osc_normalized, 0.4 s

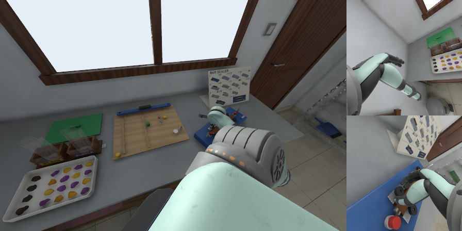R 143 -611 878, 0 0 -100, 0 -100 0, 33, tips 13 16 104, 20 62 105, 6 62 105. L 386 328 1344, 0 0 -100, -100 0 0, 81, tips 13 10 103, 18 -89 104, 3 -90 105. Base. Head -52 44. Camera 69 -65 1450, 41 -57 -72, -79 -62 4

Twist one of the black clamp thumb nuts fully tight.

[-0.003, -0.004, -0.014, -0.005, 0.004, 0.001, 0.18, 0.000, 0.000, 0.000, 0.000, 0.000, 0.000, 0.000, 0.000, 0.000, 0.000, -0.002, 0.000, 0.000, 0.000, 0.000, -1.00, 0.000, 0.000, 0.000, 0.000, 0.000, 0.000, 0.000, 0.000, 0.000, 0.000, 0.000, 0.000, 0.000, 0.000]
